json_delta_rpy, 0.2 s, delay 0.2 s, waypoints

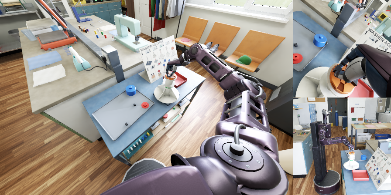R 537 -349 1023, -6 16 -99, 91 42 1, 2, tips 13 28 105, 13 49 106, 5 38 54, -8 35 48, -18 34 44. Base. Head -22 51. Camera 121 -31 1422, 58 -23 -78, -37 -93 0

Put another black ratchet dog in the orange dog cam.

{"arm": {"position": {"x": 0.0, "y": 0.1, "z": 4.6}, "rotation": {"roll": 6.6, "pitch": 2.4, "yaw": 0.1}, "grip": 0.00, "thumb": {"thumb_x": 0.3, "thumb_y": 8.3, "thumb_z": -2.3}, "index": {"index_x": 1.0, "index_y": -8.7, "index_z": -2.9}, "middle": {"middle_x": 0.0, "middle_y": 0.0, "middle_z": -0.2}, "ring": {"ring_x": -0.1, "ring_y": -0.7, "ring_z": 0.7}, "little": {"little_x": 0.5, "little_y": -1.0, "little_z": 0.8}}, "base": {"forward": -0.1, "left": -0.5, "turn_left": 0.0}}
